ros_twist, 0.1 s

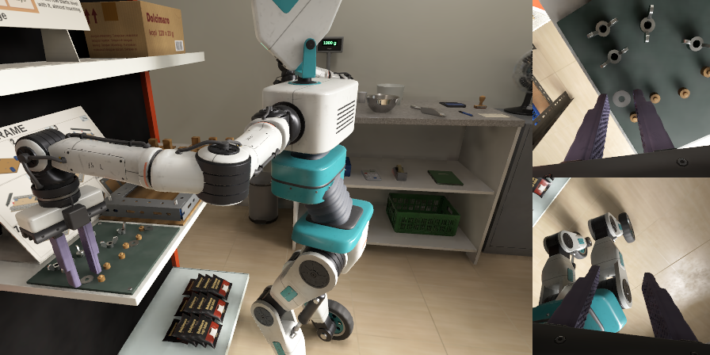R 231 -294 107, -26 14 -96, -49 -87 0, 56. L 241 661 18, 0 0 -100, 3 -100 0, 32. Base. Camera -322 892 435, 47 -79 -40, -86 -51 -1

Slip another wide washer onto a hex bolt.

right_twist: {linear: {x: 0.000, y: 0.000, z: 0.000}, angular: {x: 0.00, y: 0.00, z: 0.00}}
right_gripper: {position: 0.056}
left_twist: {linear: {x: 0.002, y: 0.001, z: -0.017}, angular: {x: 0.00, y: 0.00, z: 0.00}}
left_gripper: {position: 0.032}
cmd_vel: {linear: {x: 0.000, y: 0.000}, angular: {z: 0.00}}
